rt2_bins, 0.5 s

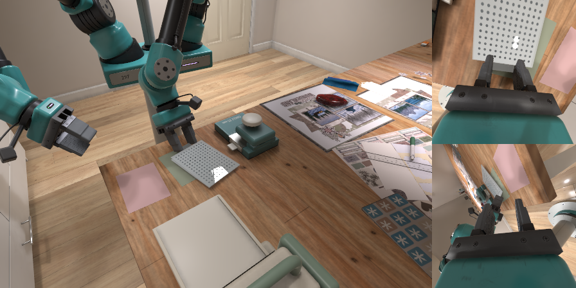R 673 -322 117, 39 68 -62, -31 -54 -78, 41. L 673 -93 24, 53 13 -84, 34 -94 6, 39. Camera 1196 -235 464, -70 32 -64, 43 90 -2

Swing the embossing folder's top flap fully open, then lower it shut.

0 128 128 128 128 128 128 143 199 156 128 129 128 126 158
